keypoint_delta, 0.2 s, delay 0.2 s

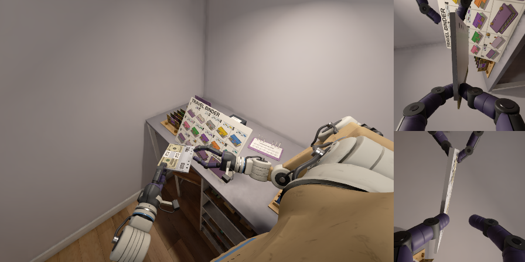R 0 436 388, -96 -2 28, 4 -100 6, 24, tips 0 -21 146, 0 20 146. L -116 438 328, 15 7 99, -8 99 -6, 0, tips 0 6 144, 0 -7 146. Base. Head -40 39. Camera 666, 0 63 78, 100 0 0

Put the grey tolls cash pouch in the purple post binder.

R493475508506548476488540481t500499500i500501500 L499500501484496503516502497t500473482i500543465 B500500500 E501500
